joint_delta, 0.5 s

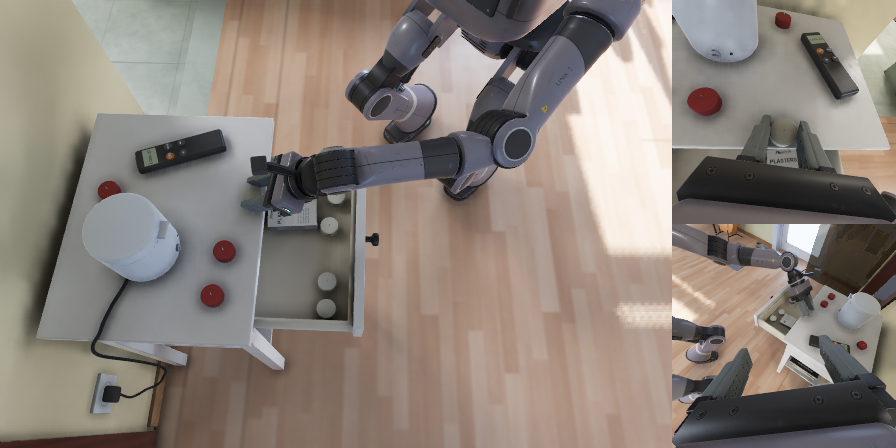R joints 67 54 -28 100 -71 89 -47, 460 -230 379, 24 74 -62, 96 -8 28, 94. L joints 62 9 -45 54 -115 58 -27, 665 32 138, 44 -60 -67, -79 -61 2, 38. Torso joints 172. Camera 804 415 912, -25 -28 -93, -73 68 -1

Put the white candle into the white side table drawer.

R500500500499500500499500 L500496499493500496497462
